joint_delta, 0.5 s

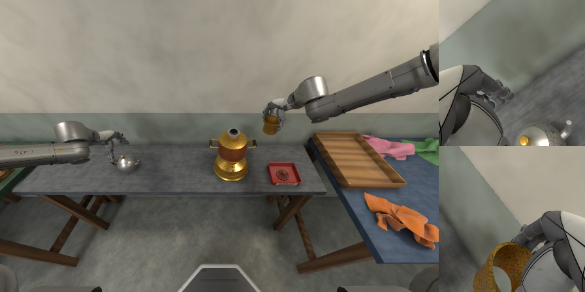R joints 111 61 -138 106 48 -11 78, 706 -241 246, 1 1 -100, 90 43 1, 63, tips 12 9 134, 25 88 136, 7 88 135, -12 81 131. L joints 60 85 -93 104 43 -27 65, 637 484 131, 0 0 -100, -100 3 0, 104, tips 9 10 133, 25 -111 135, 7 -113 135, -12 -113 132. Torso joints 703. Base. Head 0 46. Camera 136 1 683, 69 0 -72, 0 -100 0

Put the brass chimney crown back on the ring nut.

R537486638612605324481485t499517499i499488499m500493499r500498499 Lt500499500i500499500m500500500r500500500 B500500500
